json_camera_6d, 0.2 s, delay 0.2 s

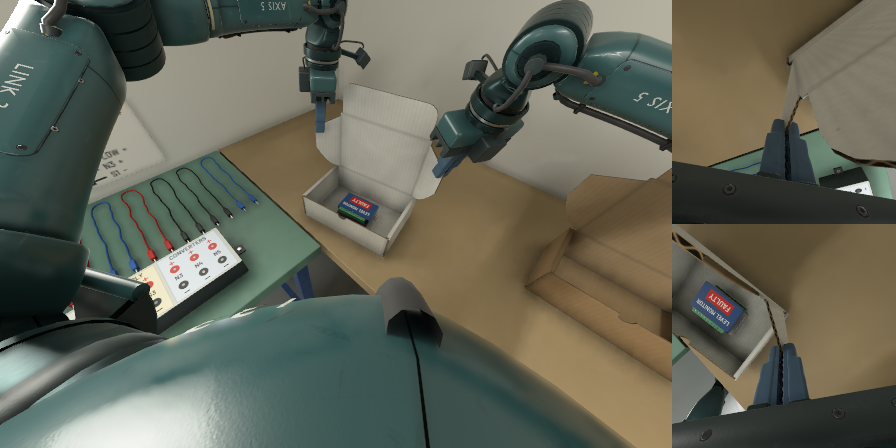R 201 -103 425, -8 39 92, 96 -22 18, 2. L -38 -231 527, -9 62 78, 11 78 -61, 2. Base. Head 14 52. Camera 459, 0 -62 -78
{"right": {"position": [0.201, -0.103, 0.425], "rotation": [-0.270, -0.894, 0.359, 0.959, -0.217, 0.181], "gripper": 0.002}, "left": {"position": [-0.038, -0.231, 0.527], "rotation": [0.990, -0.035, 0.140, 0.114, 0.780, -0.615], "gripper": 0.002}, "base": [0.000, 0.000, 0.000], "head": [0.242, 0.900]}

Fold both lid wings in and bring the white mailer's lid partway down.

{"right": {"position": [0.168, -0.093, 0.424], "rotation": [0.208, -0.930, 0.304, 0.973, 0.163, -0.166], "gripper": 0.003}, "left": {"position": [-0.034, -0.205, 0.511], "rotation": [0.807, -0.458, 0.374, 0.590, 0.652, -0.476], "gripper": 0.003}, "base": [0.000, 0.000, 0.000], "head": [0.243, 0.900]}
